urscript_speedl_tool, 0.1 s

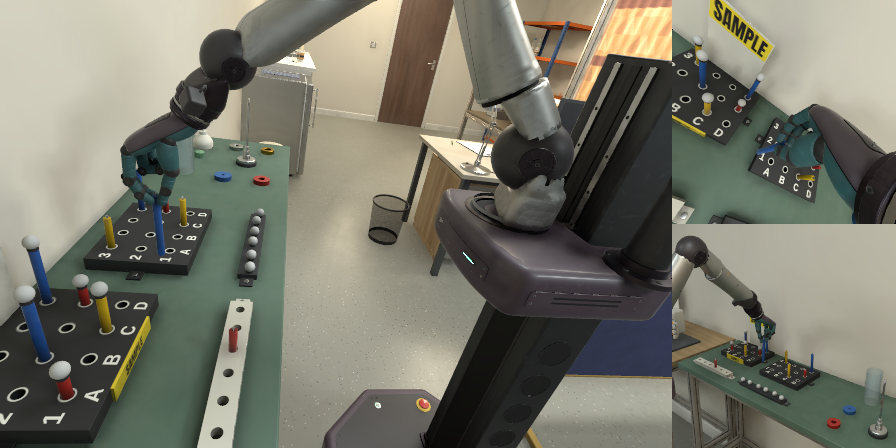R -240 274 519, 5 100 1, -99 5 -11, 2, tips 16 41 125, 22 57 122, 4 58 121, -10 40 66, -22 39 59. Base. Camera 1283, 7 47 88, 99 -15 0

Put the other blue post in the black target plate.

speedl(in_tool([-0.219, 0.105, 0.000, -0.08, 0.05, -0.01]), a=5)
rq_move(255)
set_thumb([0.000, 0.000, 0.000])
set_index([0.000, 0.000, 0.000])
set_middle([0.000, 0.000, 0.000])
set_ring([0.000, 0.000, 0.000])
set_little([0.000, 0.000, 0.000])
set_base([0.000, 0.000, 0.00])
